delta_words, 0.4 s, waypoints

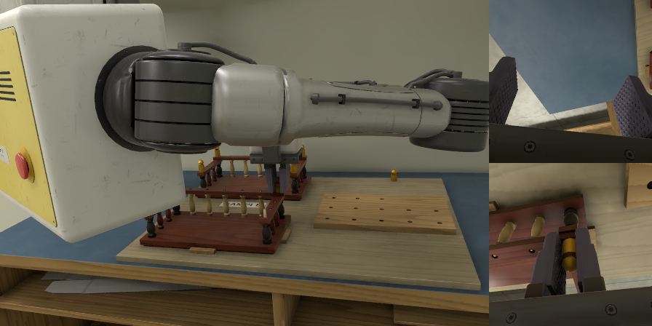R 45 279 836, 0 100 0, 95 0 -30, 14. L -300 86 1155, 0 100 0, 68 0 -74, 94. Base. Camera 379, -2 26 96, 100 8 0

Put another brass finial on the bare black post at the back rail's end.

R down 2 tipaway 0 open 15 L right 0 B500500500
